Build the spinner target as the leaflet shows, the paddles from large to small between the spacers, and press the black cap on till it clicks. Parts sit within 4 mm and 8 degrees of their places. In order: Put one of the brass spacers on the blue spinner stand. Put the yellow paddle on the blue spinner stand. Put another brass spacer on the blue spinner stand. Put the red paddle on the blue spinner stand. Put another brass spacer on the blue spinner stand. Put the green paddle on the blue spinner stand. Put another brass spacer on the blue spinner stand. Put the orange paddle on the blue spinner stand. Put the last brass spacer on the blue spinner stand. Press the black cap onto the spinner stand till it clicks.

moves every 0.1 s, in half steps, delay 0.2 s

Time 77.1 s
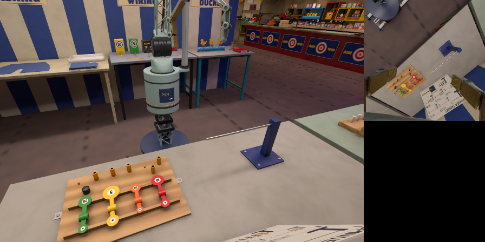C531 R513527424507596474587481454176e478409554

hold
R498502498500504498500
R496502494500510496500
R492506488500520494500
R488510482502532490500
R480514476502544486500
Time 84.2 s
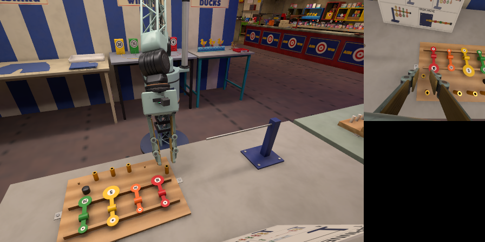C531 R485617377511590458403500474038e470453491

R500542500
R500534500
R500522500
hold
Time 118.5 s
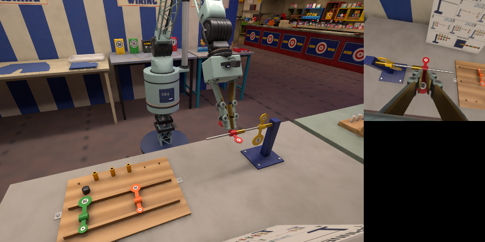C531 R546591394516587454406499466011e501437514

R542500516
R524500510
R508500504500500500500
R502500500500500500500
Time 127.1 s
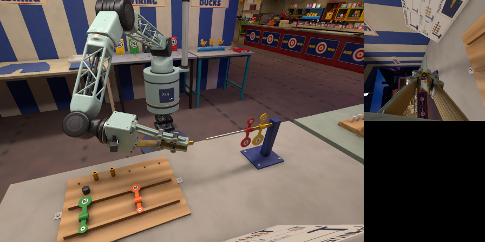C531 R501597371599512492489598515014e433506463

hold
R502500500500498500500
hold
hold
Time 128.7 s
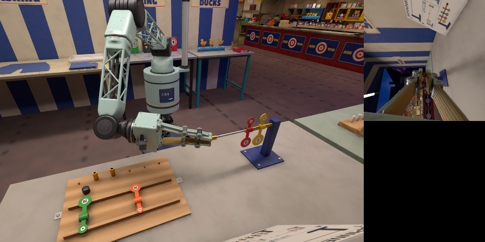C531 R521597378599507491494598516014e445502462

R500500500500498500500
hold
hold
R498500500500502500516
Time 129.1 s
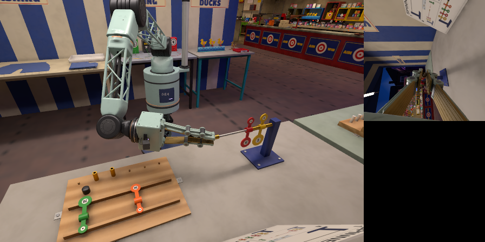C531 R522597378599508493494598516014e446502462

hold
hold
hold
hold
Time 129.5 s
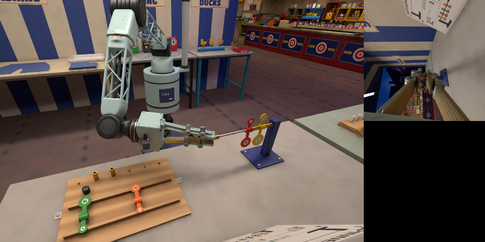C531 R522597378599508492494598516027e446501462

hold
R484500502
R464498502498500500500
R434498496496500506500
R412502488492500516500
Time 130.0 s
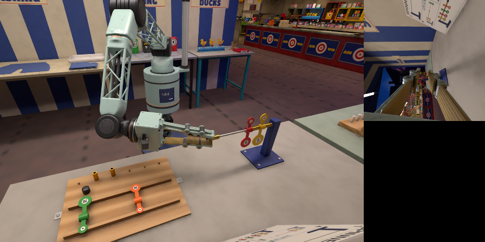C531 R520597379599508492494598516030e446501463

R398508472484498530500
R396514458476498542500
R400518450474500548500
R398518448472502550500
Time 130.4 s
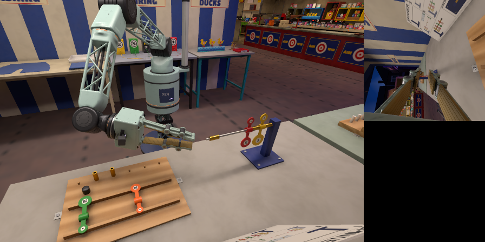C531 R501598374597521491480598507030e435499465

R398520446472502552500
R396520448472502554500
R396518448472504554500
R396516446472504554500
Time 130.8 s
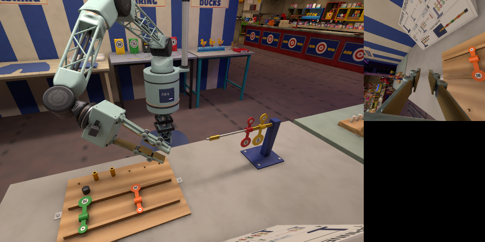C531 R479602364586549485449585488030e429492469

R398518446472504554500
R398520446470504554500
R398518446470504554500
R398516448472504554500
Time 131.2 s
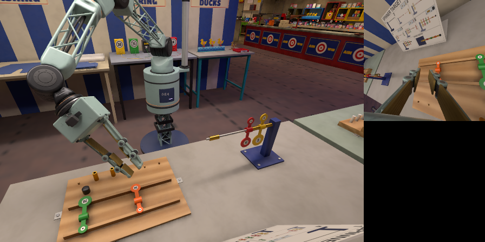C531 R457606352565571472424559473030e427485473

R398518446472504554500
R400518450472504554500
R418526458476506546500
R442534470480506536500
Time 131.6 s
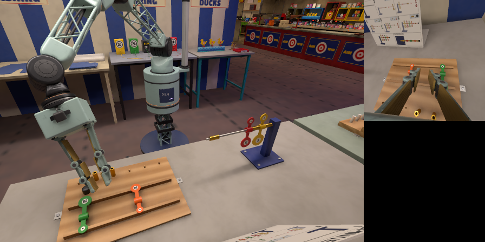C531 R435610341538581456410523464030e427480476

R468536484488504522500
R490530494
R500518498
hold
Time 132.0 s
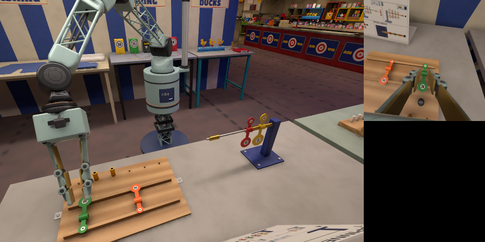C531 R424616335522582447407502464030e428480475

R502500500
R502502500500502502500
R500502500
hold
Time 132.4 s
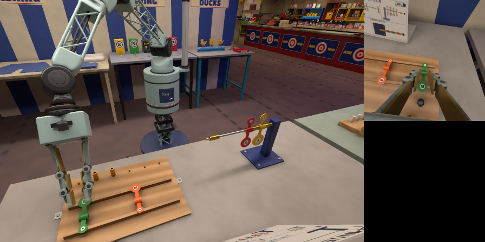C531 R424618335521582446406501465030e429481475

hold
hold
R500512500
R500524502
R500538500
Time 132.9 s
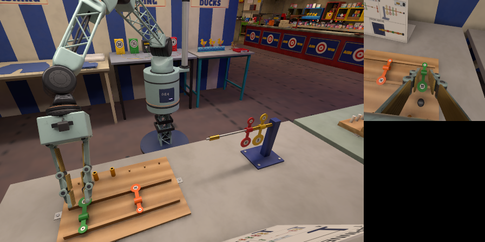C531 R424618335520582446406500465030e429481475

R500542500
R500536500
R500524502
R500508502
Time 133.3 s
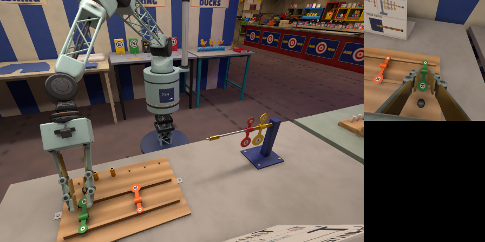C531 R424625335520582446406500465030e429485473

hold
hold
R500498500500500500470
hold
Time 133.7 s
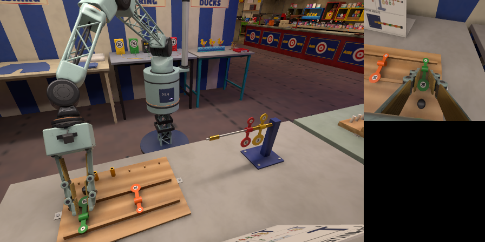C531 R424628336520582446406500465030e429486472

R500500500
hold
hold
hold
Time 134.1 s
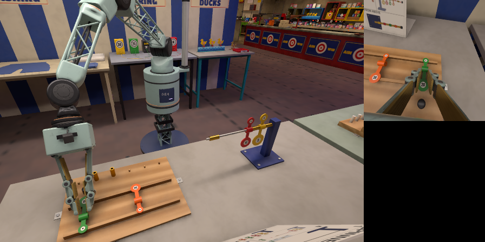C531 R424628336520582446406500465014e429486472

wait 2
R500490500
R502478502
R514460508
R532452518
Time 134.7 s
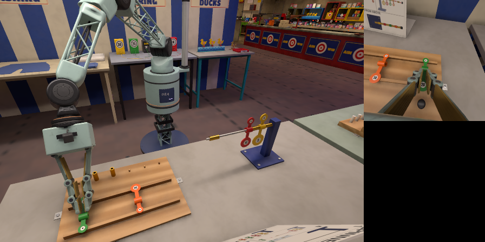C531 R424627336520582446406500465011e429486472

R560452532504500502500
R580456542
R594462550506498502500
R598464554508498502500
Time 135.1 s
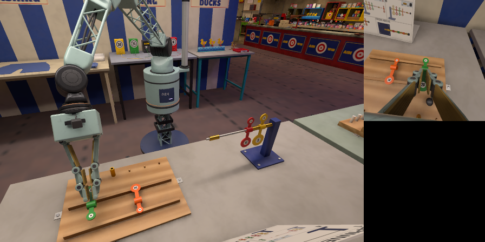C531 R433617340520582446406500466011e433477476

R602464554
R600464552508498500500
R598464552
R600464552506498500500
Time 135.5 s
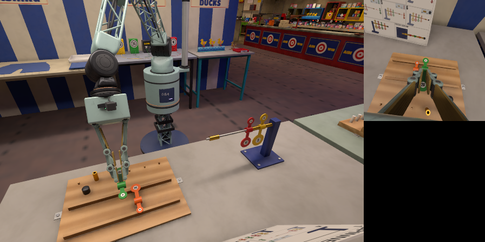C531 R454609352518583448406499466011e446463483

R600462554506498500500
R600462552508500502500
R598464552
R600466552506498500500
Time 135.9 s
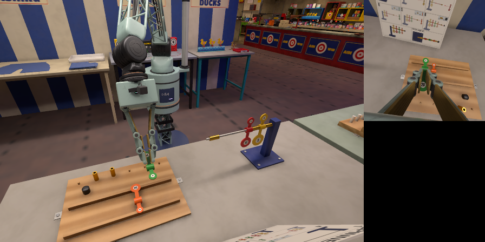C531 R474602363518585450406499465011e459452492

R598464552506498500500
R598466550
R590472544506498500500
R576482536
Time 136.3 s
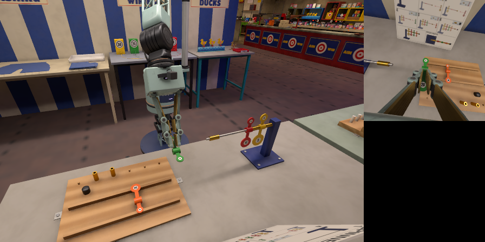C531 R495594374517586452406499465011e471443500

R554492524
R536498512
R518498504
R508498502
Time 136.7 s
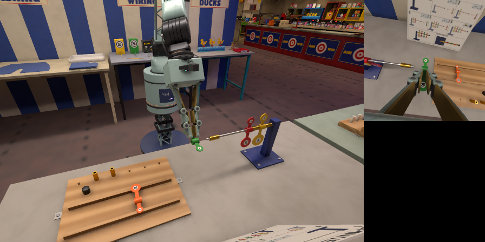C531 R509591381516587454406499465011e480438506

hold
hold
hold
R506498502
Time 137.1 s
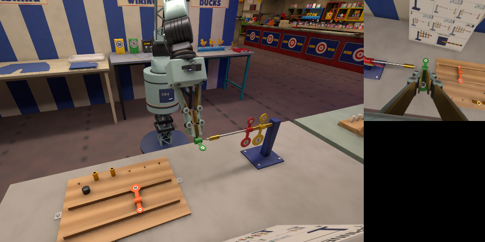C531 R511591382517587455406500465011e481438507

R512498502
R520498506
R526500508
R534500512
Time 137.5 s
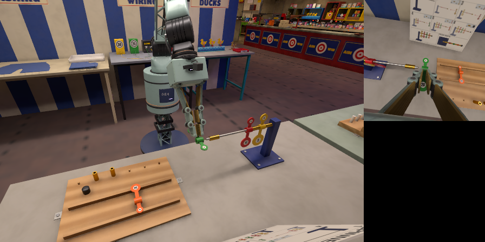C531 R513590382517587455406500465011e482438507

R540500514
R556498522
R570498526
R582498532
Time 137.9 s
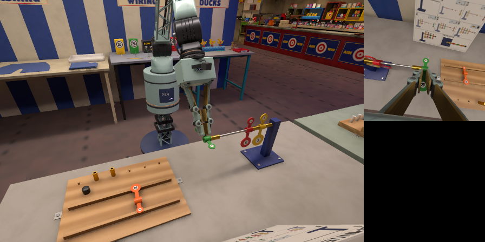C531 R520591385517587454406500465011e485438508

R586498532
R582498530
R570500526
R546500518
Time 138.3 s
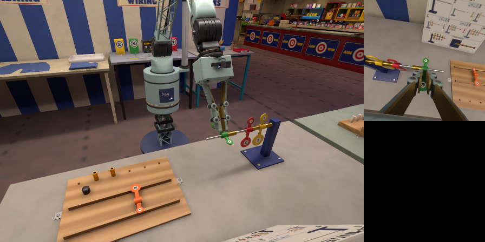C531 R538590391517587454406500465011e495437512

R526500510
hold
hold
hold
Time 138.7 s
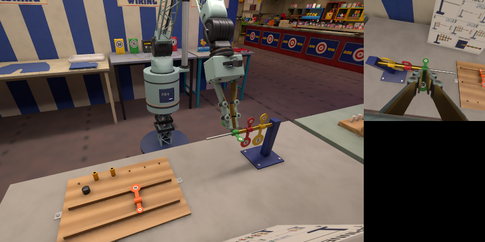C531 R546590394517587454406500465011e501437514

R500500500500500500527
hold
hold
hold
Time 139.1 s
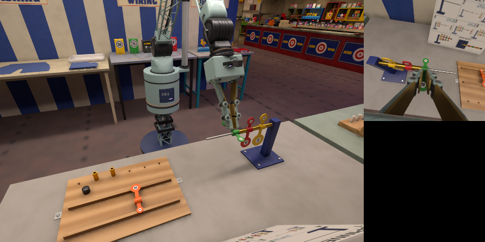C531 R546591394517587455406500465013e500437514

hold
hold
hold
hold
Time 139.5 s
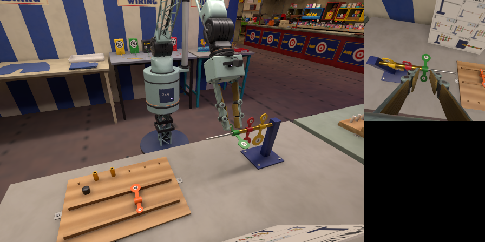C531 R546590394517587454406500465038e501437514

hold
hold
hold
hold
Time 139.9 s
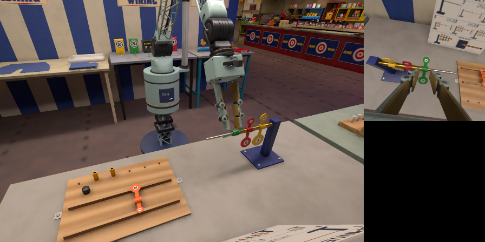C531 R546590394517587454406500465038e501437514

R494496516
R486492532
R466488544500502500500
R444494542
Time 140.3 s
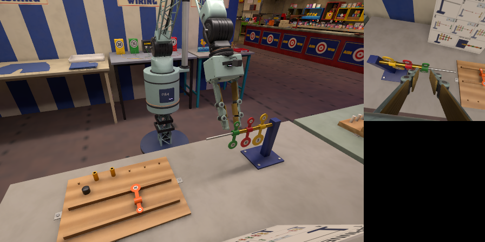C531 R546590396517587454406500465038e500436515

R418504518502504500500
R400516490504508500500
R390526469504508500500
R386526467504508502500
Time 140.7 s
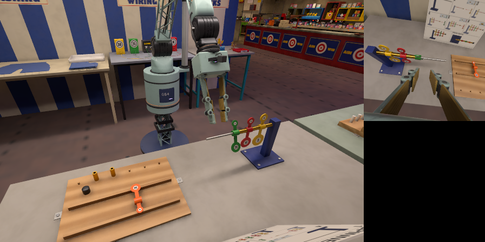C531 R532589402516587453406500467038e494431519

R384522467502508502500
R384526465502508502500
R382526465502510502500
R384526465502510502500
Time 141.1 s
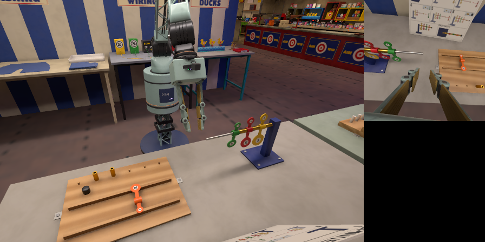C531 R508595395514588455404501472038e483433513

R384526467500510502500
R384526467500508502500
R384526467500508504500
R384526467500510504500
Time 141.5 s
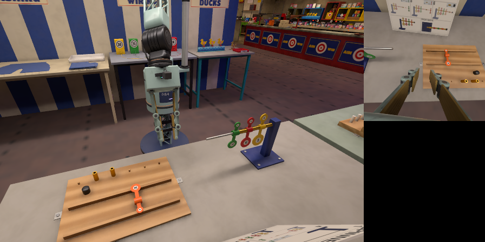C531 R484600388511589456402501478038e471437506

R386526467500510502500
R386526467500510502500
R386524467500510502500
R390528467500508502500
